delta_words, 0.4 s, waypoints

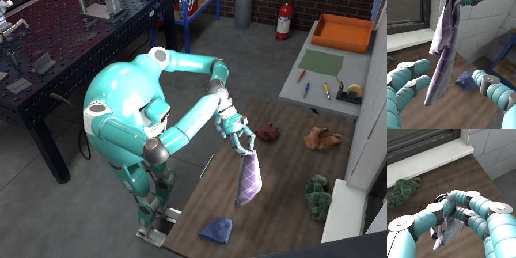R 164 922 817, 46 70 -55, -77 0 -64, 0, tips 0 -5 142, 12 6 145, -12 5 144. L 116 988 974, 24 34 -91, -94 -17 -31, 55, tips 0 37 146, 12 -35 147, -12 -35 147. Base. Camera 2078, -3 70 71, 100 4 0

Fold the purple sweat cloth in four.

R right 0t500516491i500487494m500487493 L right 12 down 33 away 7 tipaway 1 cw 7 tipright 3 close 7t500496500i500503500m500503500
